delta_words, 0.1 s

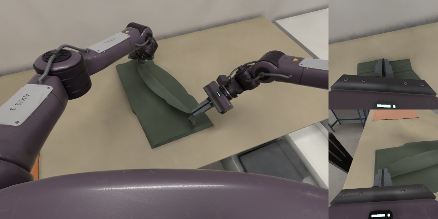R 121 526 287, -73 62 -28, -38 -3 92, 4. L -140 562 629, -35 73 59, 94 28 21, 6. Base. Head 0 60. Camera 830, 0 87 49, 100 0 0

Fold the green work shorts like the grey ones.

R right 17 down 16 away 6 tipaway 1 tipright 2 close 4 L right 7 down 7 away 3 tipaway 0 open 1 B500500500 E499500
